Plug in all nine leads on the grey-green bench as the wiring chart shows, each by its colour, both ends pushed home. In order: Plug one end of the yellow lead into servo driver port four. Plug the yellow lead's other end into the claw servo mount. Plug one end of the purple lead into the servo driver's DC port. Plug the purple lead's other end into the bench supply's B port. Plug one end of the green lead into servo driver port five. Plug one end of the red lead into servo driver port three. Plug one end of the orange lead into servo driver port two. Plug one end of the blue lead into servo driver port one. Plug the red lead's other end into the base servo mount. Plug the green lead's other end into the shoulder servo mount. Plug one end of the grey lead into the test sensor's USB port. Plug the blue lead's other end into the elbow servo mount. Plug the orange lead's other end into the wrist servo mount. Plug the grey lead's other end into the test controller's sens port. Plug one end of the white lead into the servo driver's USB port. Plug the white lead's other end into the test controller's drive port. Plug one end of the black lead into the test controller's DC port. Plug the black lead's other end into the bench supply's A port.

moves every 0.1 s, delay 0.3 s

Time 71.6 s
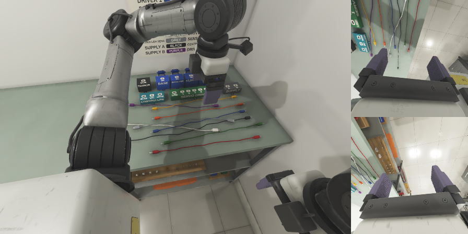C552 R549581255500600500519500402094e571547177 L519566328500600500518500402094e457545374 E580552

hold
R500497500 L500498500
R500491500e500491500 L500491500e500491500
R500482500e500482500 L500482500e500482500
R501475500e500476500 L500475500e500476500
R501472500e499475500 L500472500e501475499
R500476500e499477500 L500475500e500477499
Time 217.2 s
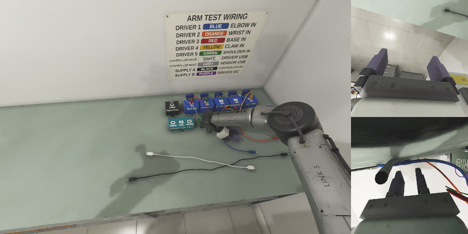C552 R578651339585547477526500597029e580577304 L402565252500600500598500518094e356545190 E490552

R506485466500492500500e522479492
R510501471500494500500
R512512483500496500500
R511516493
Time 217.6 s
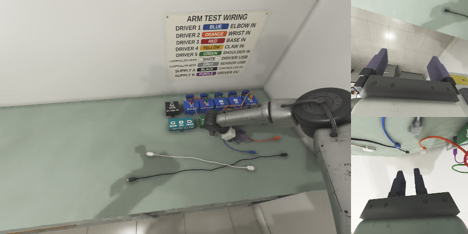C552 R579639330587547487514500599023e588563302 L402566252500600500598500518094e356545190 E490552

R508512497
R505507499
R502504500
R501502500
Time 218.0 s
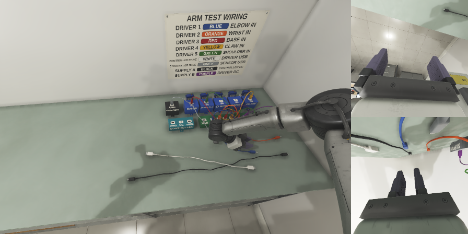C552 R583642323588547492509500600023e594562300 L402565252500600500598500518094e356545191 E490552

R500501500
hold
hold
hold
R507500499
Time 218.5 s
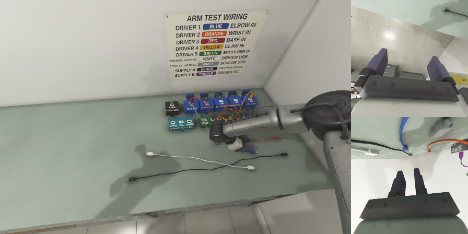C552 R584644323588547492510500600023e594564300 L402565252500600500598500518094e356545191 E490552

R516502498500499500500
R525510496499498499500
R527518496499497499500e521517492
R519525496
R508526498
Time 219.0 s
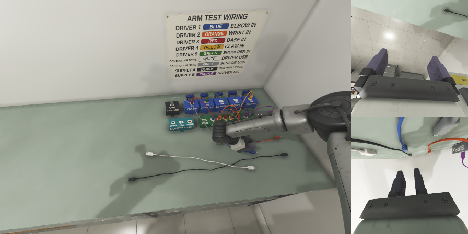C552 R588645323588547492509500600023e596563299 L402565252500600500598500518094e356545191 E490552

R500521500
R498512501e501514499
R499506500e504510498
Re506508497
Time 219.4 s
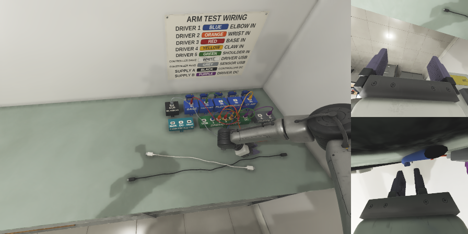C552 R595655322588546494507501600023e601572298 L402566252500600500598500518094e356546191 E490552

hold
hold
hold
R500501500500500500477
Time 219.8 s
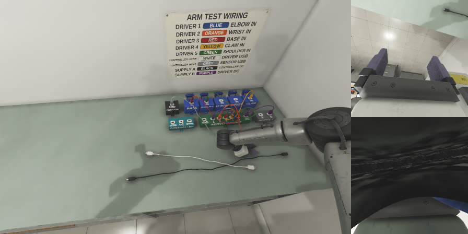C552 R594656322588547494507501600023e602575297 L402565252500600500598500518094e356545191 E490552

hold
hold
hold
hold
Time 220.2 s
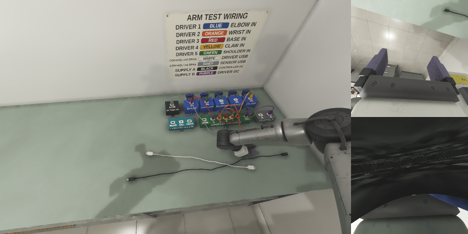C552 R594656322588547494507501600022e602575297 L402565252500600500598500518094e356545191 E490552

hold
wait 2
R500492500
R500482501501500501500
R498469506503502502500
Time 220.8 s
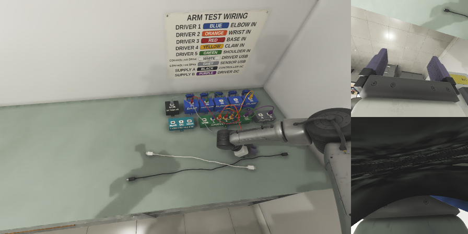C552 R594656322588547494507501600011e602575297 L402565252500600500598500518094e356545191 E490552

R496461513505505505500
R492462521511511511500
R488469527517516517500
R486477531520519521500e512486492
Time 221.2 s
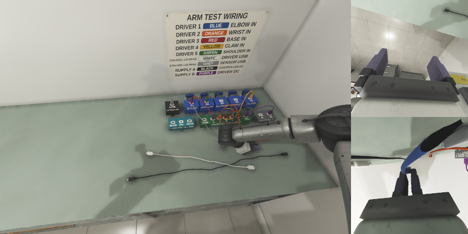C552 R594647323587549494508498600011e605571296 L402565252500600500598500518094e356545191 E490552

R485482533520519522500e509490494
R485485534520519521500e507493495
R485487535521518521500
R485487537521519521500
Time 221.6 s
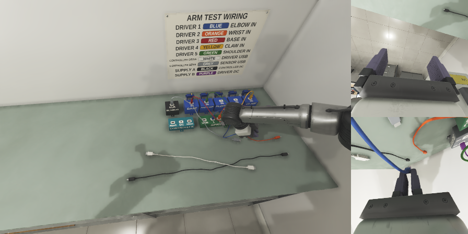C552 R589636334570571490533481592011e610564293 L402565252500600500598500518094e356546191 E490552

R485488538521519521500
R484489538521519521500
R483490539521518521500
R484491540521518521500e500502500
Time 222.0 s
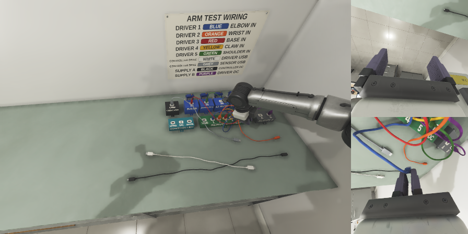C552 R582630351540591499567471568011e612563291 L402566252500600500598500518094e356546191 E490552

R484492540521519522500
R484493541521519522500
R485496541521518521500
R485502543519516518500
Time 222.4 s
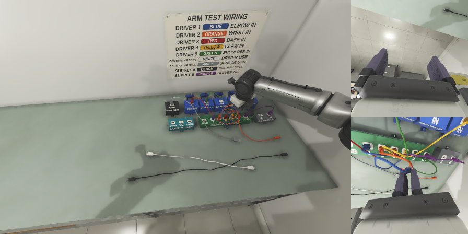C552 R576626365517597517587477543011e613564291 L402565252500600500598500518094e356545191 E490552

R486508542515513514500
R489516536509508509500e477515513
R493521527e475513513
R496519516
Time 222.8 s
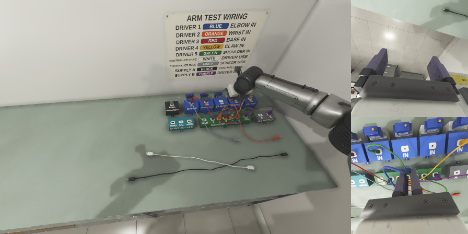C552 R570625383498591541599495516011e611568293 L402565252500600500598500518094e356545191 E490552

R498515508
R499508503
hold
R500501500
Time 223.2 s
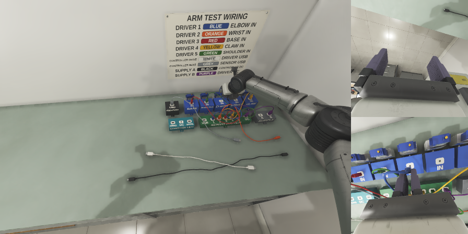C552 R567632393495589546599500511011e601574298 L402565252500600500598500518094e356545191 E490552

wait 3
R500505500501500500500
R500510500
R500513499
R500511499
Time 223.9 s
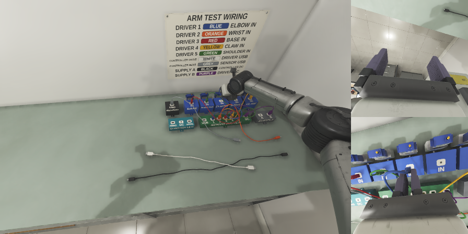C552 R567633393495589546599500511011e600575298 L402565252500600500598500518094e356545191 E490552

R500509500
R500508500
R500508500
R500508500
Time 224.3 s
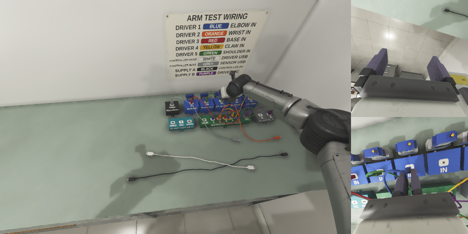C552 R567638393495588547599500511011e600577298 L402565252500600500598500518094e356545191 E490552

hold
hold
hold
R500506499
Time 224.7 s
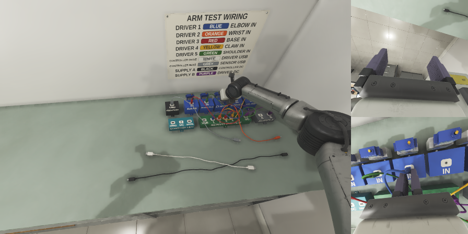C552 R567641393495588547599500511011e599579298 L402565252500600500598500518094e356545191 E490552

R501509498
R501510498
R501509498
R500510498
